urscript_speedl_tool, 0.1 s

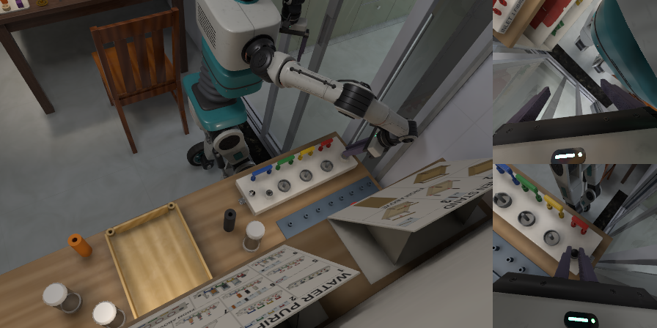R 493 1069 742, -41 88 26, 52 -1 85, 18. L 229 936 1104, 1 100 0, -99 1 14, 128. Base. Camera 1164, 8 85 52, 100 -9 0

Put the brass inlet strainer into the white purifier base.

speedl(in_tool([-0.025, -0.001, 0.049, 0.00, 0.00, 0.00]), a=5) # right
rq_move(232) # right
speedl(in_tool([0.000, 0.000, 0.000, 0.00, 0.00, 0.00]), a=5) # left
rq_move(0) # left
set_base([0.000, 0.000, 0.00])
